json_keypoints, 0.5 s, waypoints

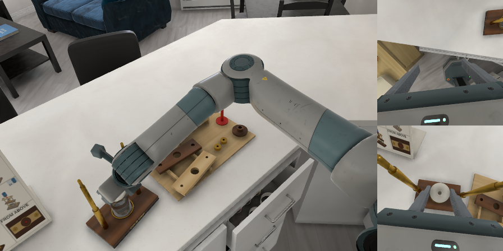R 699 -120 129, 53 -4 -85, -6 -100 0, 58. L 590 260 276, 0 0 -100, 0 -100 0, 128. Base. Camera 230 130 829, 43 -58 -70, -84 -54 -7
{"right": {"points": [635.8, -115.7, 231.1, 701.6, -81.1, 129.1, 696.6, -159.0, 129.3]}, "left": {"points": [589.8, 260.0, 395.8, 589.8, 186.0, 275.8, 589.6, 334.0, 275.8]}, "base": [0.0, 0.0, 0.000]}

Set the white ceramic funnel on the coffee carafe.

{"right": {"points": [638.4, -115.6, 225.1, 704.2, -82.6, 123.3, 699.5, -157.2, 123.5]}, "left": {"points": [589.9, 260.0, 395.9, 589.8, 186.1, 275.8, 589.6, 334.1, 275.9]}, "base": [0.2, 0.1, 0.000]}
